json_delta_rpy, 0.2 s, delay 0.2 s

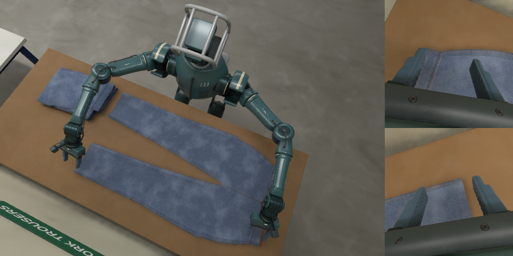R 722 -400 125, 67 -6 -74, -8 -100 1, 66. L 658 553 132, 69 9 -72, 13 -99 0, 66. Base. Camera 633 221 1181, -29 -13 -95, -41 91 0

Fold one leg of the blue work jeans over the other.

{"right": {"position": {"x": 8.0, "y": 5.8, "z": -20.0}}, "left": {"position": {"x": 7.1, "y": 0.9, "z": -20.8}}}
